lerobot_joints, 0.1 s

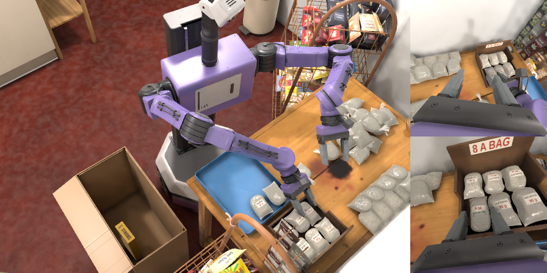R joints 118 -7 50 76 61 48 76, 651 98 799, 74 15 -65, 21 -98 0, 50. L joints 103 60 101 111 50 84 16, 592 207 979, 72 -18 -67, -25 -97 0, 64. Torso joints 545. Base. Camera 988 -496 2178, -47 24 -85, 45 90 1
{"right_j1.pos": 118.2, "right_j2.pos": -7.1, "right_j3.pos": 49.8, "right_j4.pos": 75.9, "right_j5.pos": 61.2, "right_j6.pos": 48.2, "right_j7.pos": 76.0, "right_grip.pos": 53, "left_j1.pos": 103.5, "left_j2.pos": 59.8, "left_j3.pos": 101.0, "left_j4.pos": 110.7, "left_j5.pos": 50.3, "left_j6.pos": 84.3, "left_j7.pos": 15.6, "left_grip.pos": 68, "t1.pos": 544.9, "forward.pos": 0.0, "left.pos": 0.0, "turn_left.pos": 0.0}

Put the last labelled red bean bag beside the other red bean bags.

{"right_j1.pos": 122.5, "right_j2.pos": -4.3, "right_j3.pos": 51.8, "right_j4.pos": 79.6, "right_j5.pos": 64.0, "right_j6.pos": 49.9, "right_j7.pos": 73.3, "right_grip.pos": 54, "left_j1.pos": 103.5, "left_j2.pos": 59.8, "left_j3.pos": 101.1, "left_j4.pos": 110.8, "left_j5.pos": 50.2, "left_j6.pos": 84.4, "left_j7.pos": 15.6, "left_grip.pos": 68, "t1.pos": 545.0, "forward.pos": 0.0, "left.pos": 0.0, "turn_left.pos": 0.0}
